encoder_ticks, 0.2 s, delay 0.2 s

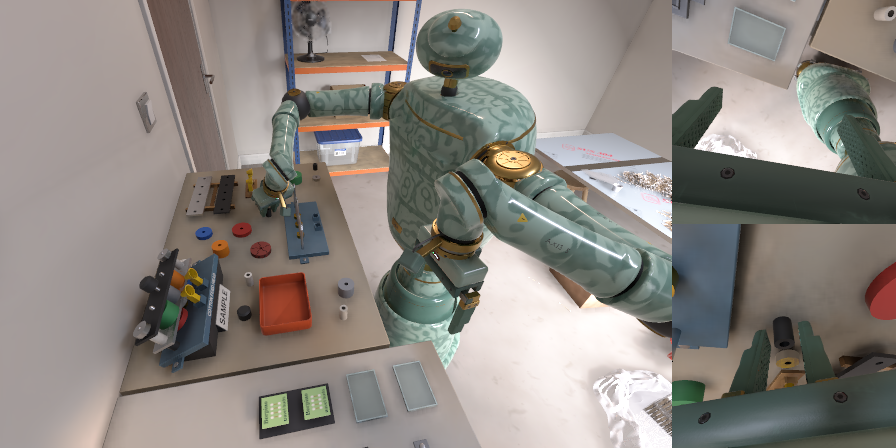R joints 96 24 -103 97 112 -121 3, 511 -173 923, 17 -42 -89, 92 39 -1, 28. L joints 85 92 -54 134 158 -135 96, 301 380 1087, 0 0 -100, 0 -100 0, 110. Torso joints 313. Base. Camera 579 651 1528, -26 -73 -63, -95 32 2
3144,2325,876,3152,3317,667,2080,28,3019,3092,1437,3576,3843,510,3137,110,313,0,0,2048

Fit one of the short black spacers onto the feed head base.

3143,2325,874,3156,3311,669,2086,11,3019,3092,1437,3576,3843,510,3137,110,313,0,0,2048
